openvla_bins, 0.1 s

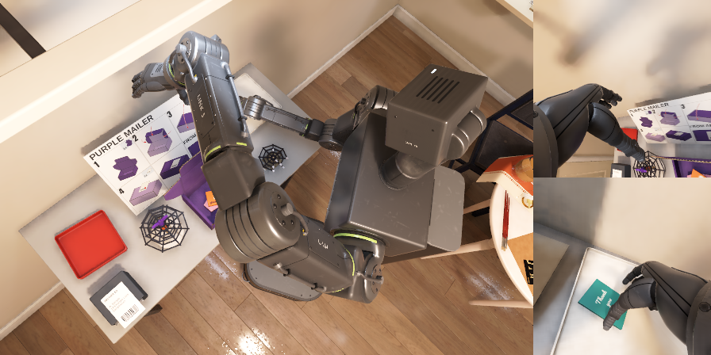R -136 -259 1310, -28 38 88, -36 -89 27, 45, tips 13 0 103, 13 77 103, 5 37 63, -8 33 56, -18 33 50. L -221 -182 706, -15 34 93, 95 32 3, 81, tips 13 10 103, 18 -89 104, 3 -90 105, -11 -90 102, -24 -88 86. Base. Camera 1194, 15 -34 -93

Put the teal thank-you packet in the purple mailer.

127 129 132 128 128 128 146 128 121 127 128 135 126 129 128 129 128 129 129 128 128 128 128 128 128 128 128 128 255 128 128 128 128 128 128 128 128 128 128 128 128 128 128 128 128 128 128
